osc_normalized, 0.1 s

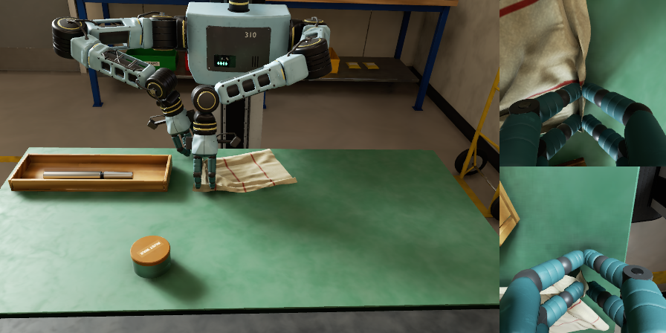R 347 -135 24, 0 35 -94, -99 11 4, 0, tips 18 -5 130, 19 6 131, -19 10 130, -19 -5 130. L 511 -91 25, 31 0 -95, 95 -1 31, 0, tips 19 6 131, 19 -8 131, -19 -7 131, -19 6 131. Base. Camera 1448 -41 706, -83 6 -56, 4 100 4

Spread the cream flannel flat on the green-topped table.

[0.000, 0.000, 0.000, 0.000, 0.000, 0.000, 0.49, 0.000, 0.000, 0.000, 0.000, 0.000, 0.000, 0.000, 0.015, 0.001, 0.000, -0.023, 0.001, -0.006, 0.000, 0.003, 0.000, 0.000, 0.000, 1.00, 0.000, 0.000, 0.000, 0.000, 0.000, 0.000, 0.000, 0.000, 0.000, 0.000, 0.000, 0.000, 0.000, 0.000, 0.000]
